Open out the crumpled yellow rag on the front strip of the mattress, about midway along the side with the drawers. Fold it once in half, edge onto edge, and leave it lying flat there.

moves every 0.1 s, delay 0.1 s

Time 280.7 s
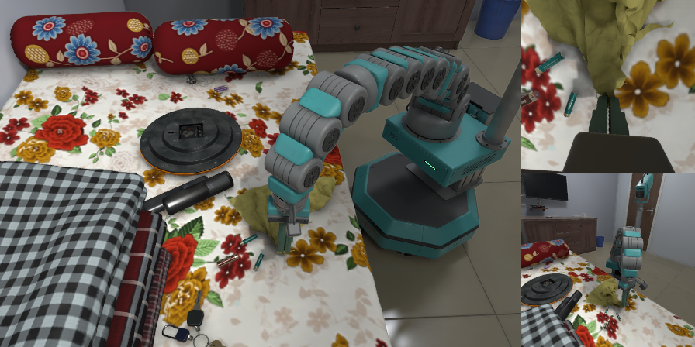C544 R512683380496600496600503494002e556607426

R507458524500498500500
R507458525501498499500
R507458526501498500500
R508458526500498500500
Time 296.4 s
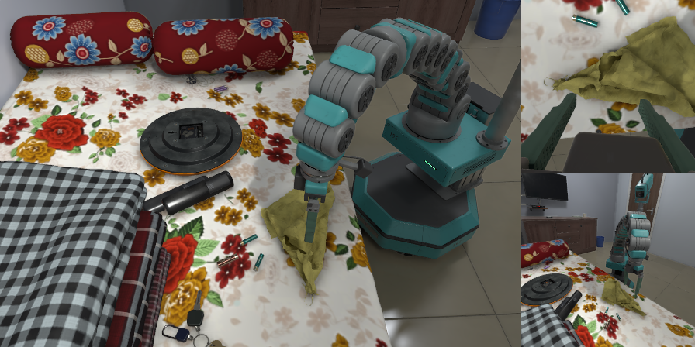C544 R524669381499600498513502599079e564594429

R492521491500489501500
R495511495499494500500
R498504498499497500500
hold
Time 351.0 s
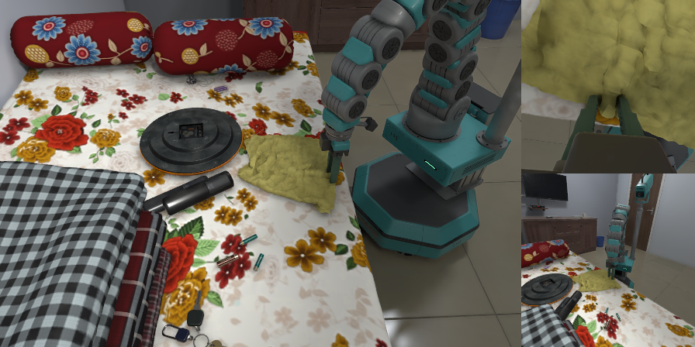C544 R546692441500600500488500599023e582579465

R500501500500500500503
R500501500500500500495
hold
R501501501500500500491
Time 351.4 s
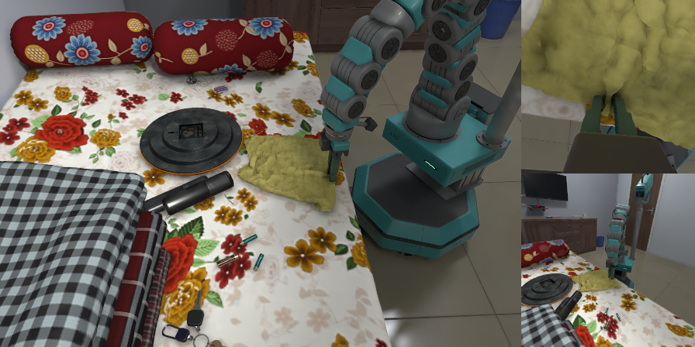C544 R546692441500600500488500599018e582579464

R501501501500500500491
hold
R500500501500500500505
hold
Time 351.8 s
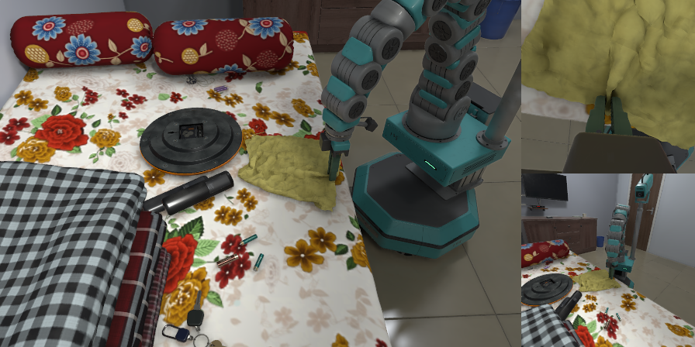C544 R546692441500600500488500599007e582579464

R500501501
R500501501500500500494
R500501501500500500494
R500501501500500500494
hold
R501500501
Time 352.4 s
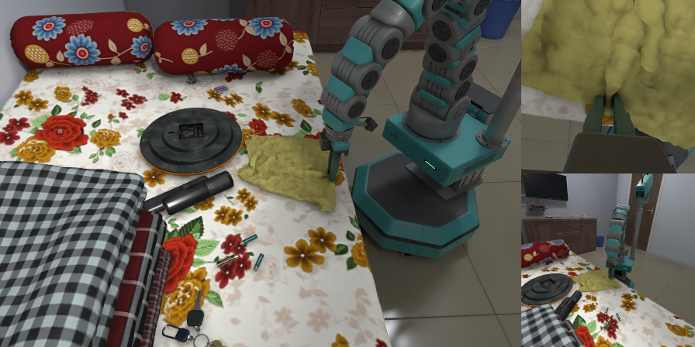C544 R546692441500600500488500599007e582579464

R501500501500500500505
R500501500500500500495
hold
hold
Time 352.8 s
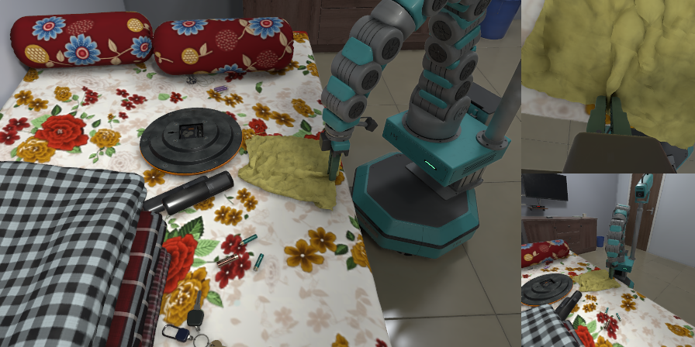C544 R546692441500600500488500599006e582579464

hold
R501500501
hold
R500501501
hold
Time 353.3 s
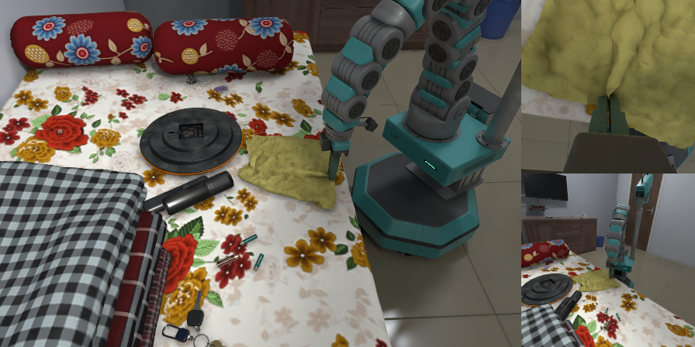C544 R546692441500600500488500599002e582579464

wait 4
R500493499
R500486496
R501475490499499500500
R500467484
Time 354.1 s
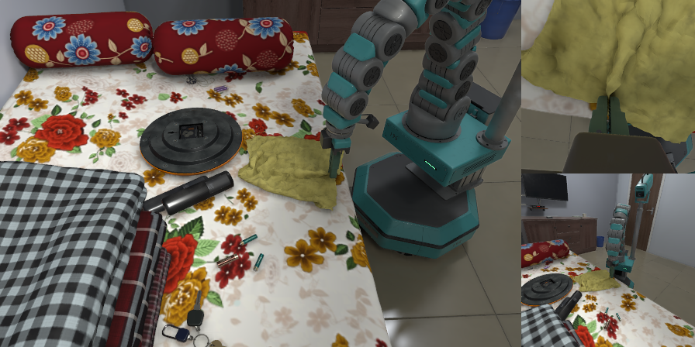C544 R546688440500600501488499599002e583577464

R500463478
R501465473
R500467469
R500471466500499500500
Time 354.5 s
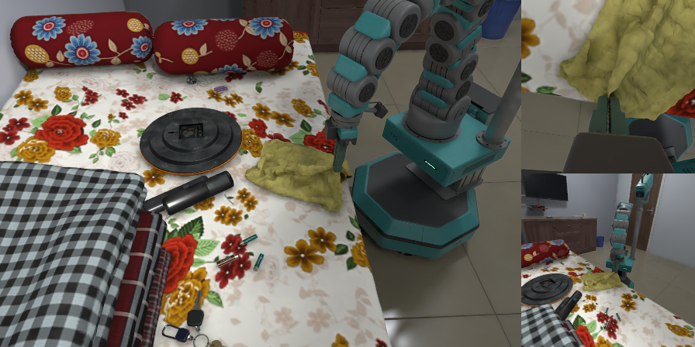C544 R546673429500600500487500599002e588572462

R498477461499495500500
R496485458499490500500
R494493457499487500500
R494499456499486500500
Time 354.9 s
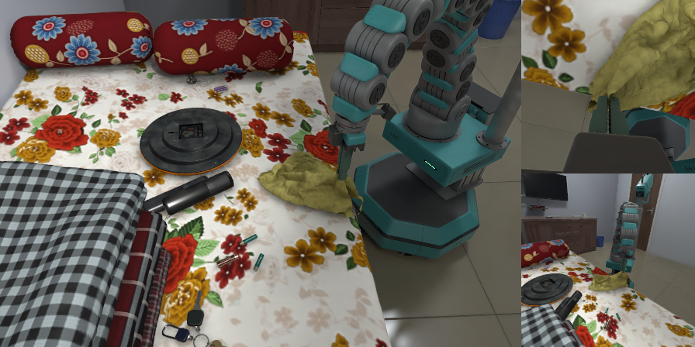C544 R545664412500600500477500597002e587572452

R494500456499486500500
R495502459499486500500
R495502469499489501500
R497501481499493500500
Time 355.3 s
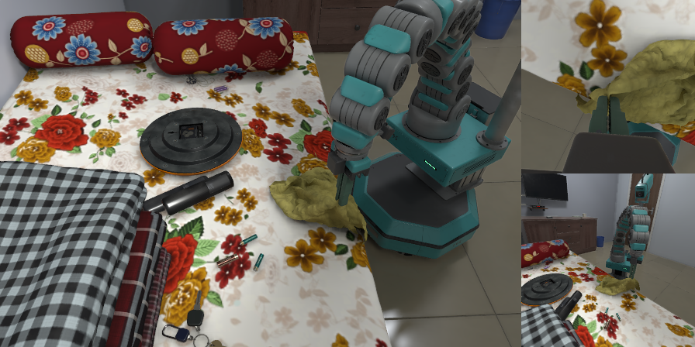C544 R542665393500600500458500591002e581579440

R499499492
hold
hold
R500499500
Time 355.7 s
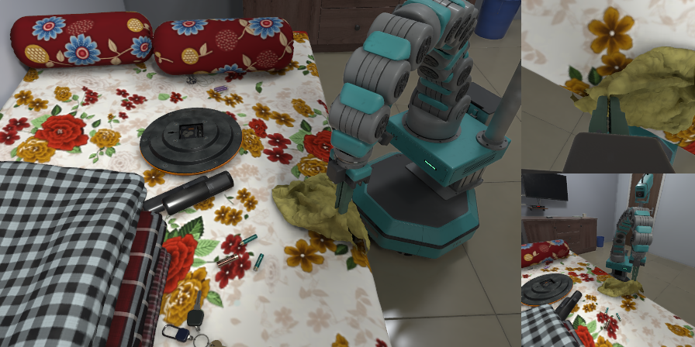C544 R542665390500600500454500589002e579581436

hold
hold
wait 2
R499501498499501500500
R497503494499504501500
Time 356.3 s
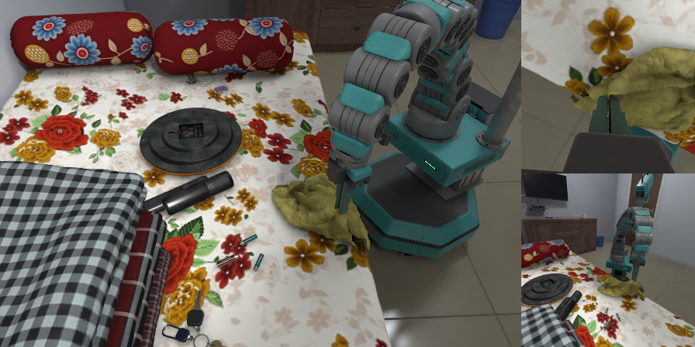C544 R542665390500600500454500589002e579582436

R494507487497508501500
R492511480496511501500
R490514476495514501500
R489515474494515501500
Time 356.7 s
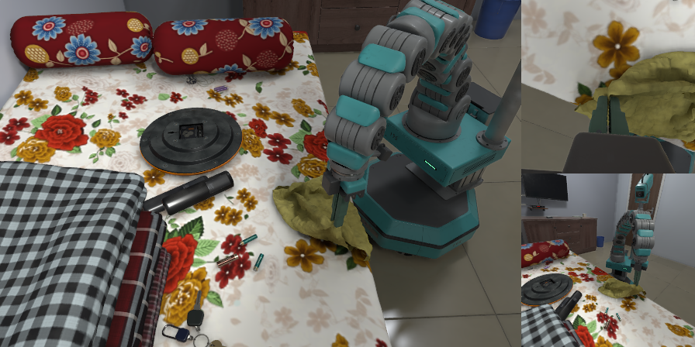C544 R538670382499600496467503594002e576585433

R489514473494516501500
R488514472494516501500
R488515472494516502500
R488515472494516502500
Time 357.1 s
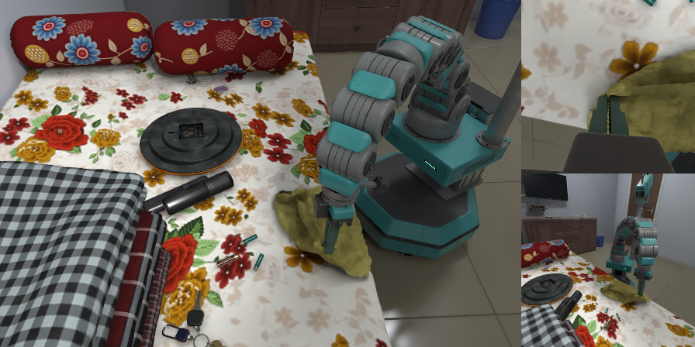C544 R533677370496599489490510599002e571594427

R489515472494516501500
R488514472493516501500
R488514473493516502500
R488514473494516502500
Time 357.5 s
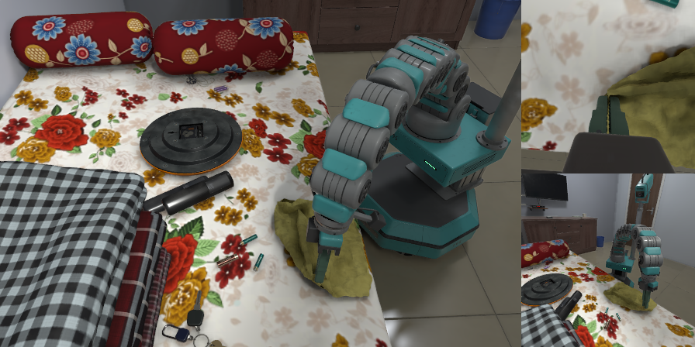C544 R528684358491598483514518597002e568603421

R488512474494515502500
R490511478495513501500
R493508485496509501500
R495502491497506501500
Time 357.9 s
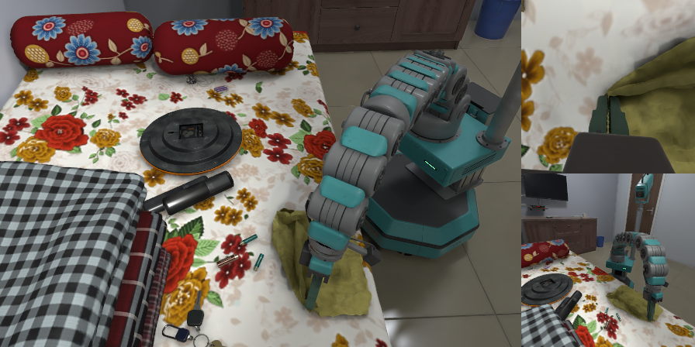C544 R523690347486597479533525591002e565613415

R498500497
hold
hold
hold
R500499501500500500522
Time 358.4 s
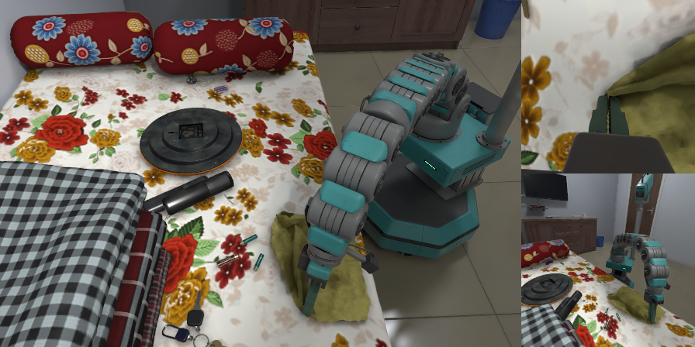C544 R522690346485596477536527589002e565615413

hold
hold
hold
hold
hold
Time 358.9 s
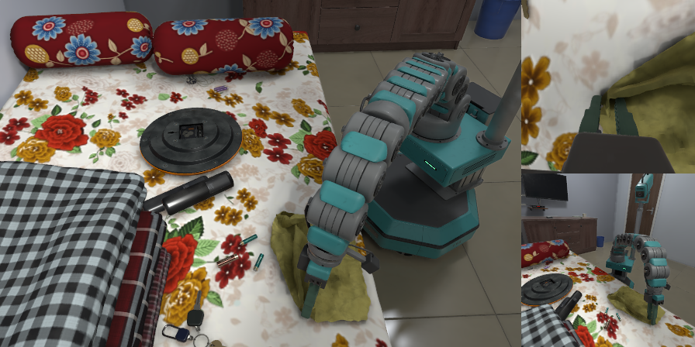C544 R522690346485596477536527589021e565615413

hold
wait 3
R500494501
R501486501
R501474502
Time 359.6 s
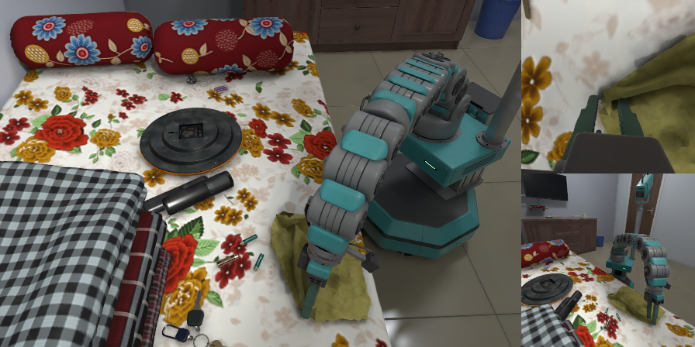C544 R522689346485596478536527589024e565615413

R502464506500501500527
R507461517501504498500
R511462527502507497540
R512465530503507497540
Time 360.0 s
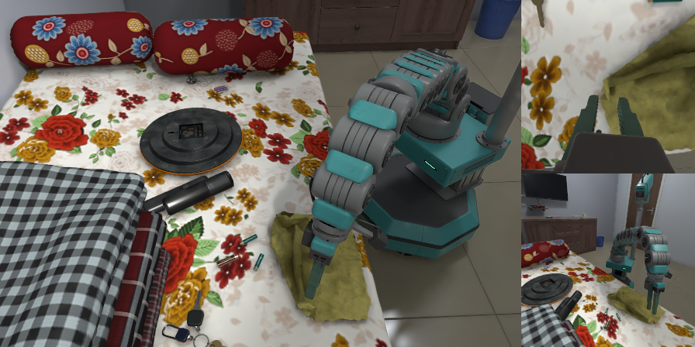C544 R524675351485597479540525588024e567607416

R512472528503506496540
R509479520502505497540
R506487513502503498539
R503493506501502499500
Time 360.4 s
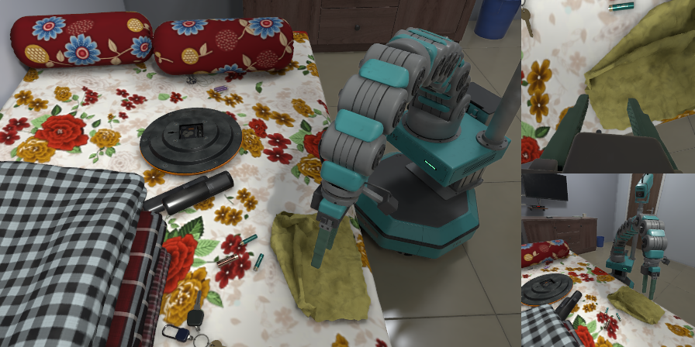C544 R529664361488598483549521585053e571595423

hold
hold
hold
hold
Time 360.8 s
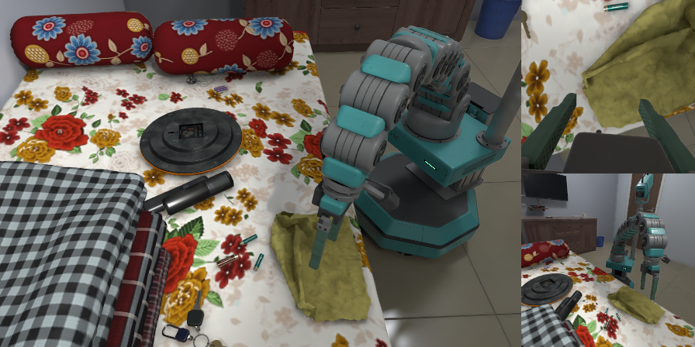C544 R529663362488598484550520584078e572594424

hold
R500499503500498500500
R500499504501495500496
R501500507502491500500
R502501509502487500492
R502500512503485500500
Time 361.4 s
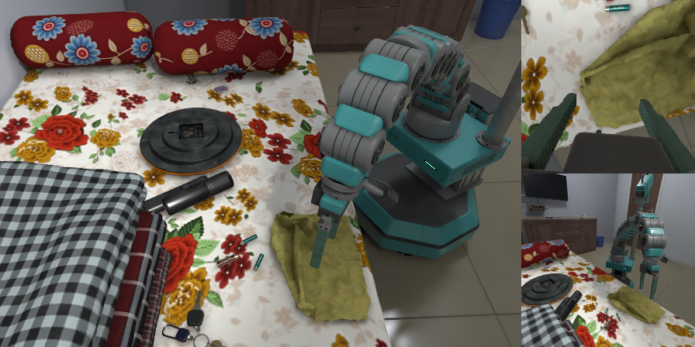C544 R529664363489598485543519588078e571593425

R502501513504484499497
R502502513504483499500
R502502513503483499496
R502501514503483500500
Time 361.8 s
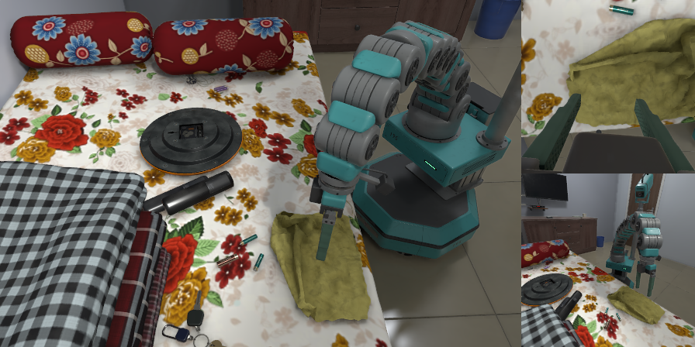C544 R530664368493599487521514597068e570592427

R502502514504483500497
R502501513504483499500
R502501512504483499496
R502502513503483500500
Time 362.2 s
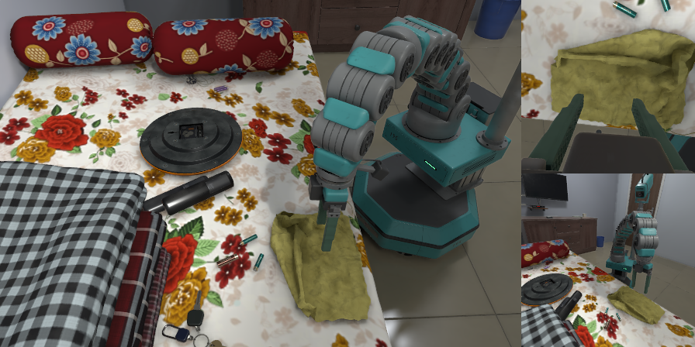C544 R531665374497600491495509599061e569591429

R502502513503483500497
R501501513504483500500
R501501512504483499496
R501502512503483499500
